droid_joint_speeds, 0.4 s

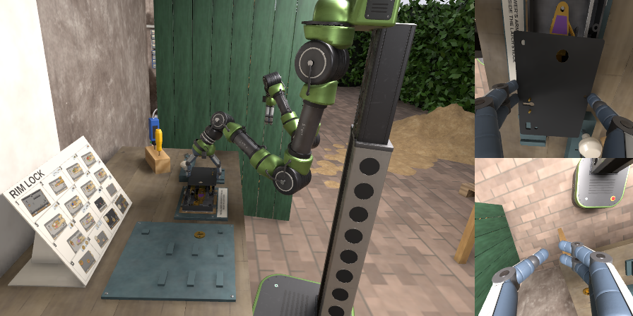R joints 37 0 138 -30 -107 -149, 325 -469 182, -1 0 -100, -8 100 0, 16, tips 0 -17 146, 12 16 147, -12 16 146. L joints -25 2 115 -25 -85 -143, 485 83 73, 0 0 -100, 96 29 0, 104, tips 0 61 146, 12 -60 147, -12 -60 147. Torso joints 669. Base. Camera 65 1178 616, 23 -90 -37, -96 -27 6

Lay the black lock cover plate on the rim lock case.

[0.00, 0.00, 0.00, 0.00, 0.00, 0.00, 0.88, 0.000, 0.000, 0.000, 0.000, 0.000, 0.000, 0.000, 0.000, 0.000, 0.04, -0.03, -0.01, 0.02, 0.05, -0.02, 0.30, 0.000, 0.000, 0.000, 0.000, 0.000, 0.000, 0.000, 0.000, 0.000, 0.000, 0.000, 0.000, 0.000]
